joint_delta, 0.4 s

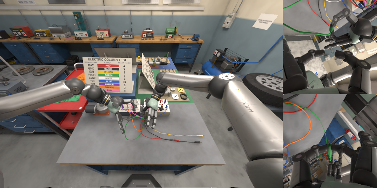R joints 89 18 -110 72 -70 62 -53, 447 -14 159, -68 48 -55, -73 -46 50, 4, tips 0 -12 128, 23 78 145, 0 9 130, -23 84 143. L joints 80 58 -86 118 -43 29 -68, 436 45 241, -16 -82 -55, 72 -48 50, 23, tips 0 21 129, 23 -103 129, 0 -20 131, -23 -102 129. Torso joints 856. Base. Head 0 44. Camera 138 2 687, 72 0 -70, 0 -100 0

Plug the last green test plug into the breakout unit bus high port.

R507441459425512578469496t500515490i500500500m500475481r500505496 L456436470420527491432499t500500500i500500500m500500500r500499500 T498 B500500500 E499500
